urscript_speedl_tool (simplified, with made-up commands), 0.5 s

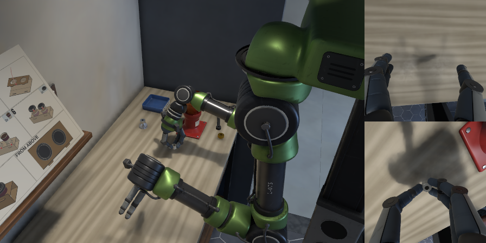R -29 935 1085, 5 100 4, 83 -6 56, 9, tips 0 -13 144, 12 13 146, -12 13 146. L -128 827 718, -33 93 18, 46 -1 89, 126, tips 0 75 145, 12 -74 147, -12 -74 147. Base. Camera 976, 0 60 80, 100 -1 0

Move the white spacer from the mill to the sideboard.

right: speedl(in_tool([0.001, -0.002, 0.025, 0.01, -0.01, -0.02]), a=5)
right: rq_move(255)
right: set_thumb([0.000, 0.000, 0.000])
right: set_index([0.000, -0.002, -0.002])
right: set_middle([0.000, 0.000, 0.000])
left: speedl(in_tool([0.000, 0.000, 0.000, 0.00, 0.00, 0.00]), a=5)
left: rq_move(0)
left: set_thumb([0.000, 0.000, 0.000])
left: set_index([0.000, 0.000, 0.000])
left: set_middle([0.000, 0.000, 0.000])
set_base([0.000, 0.000, 0.000])
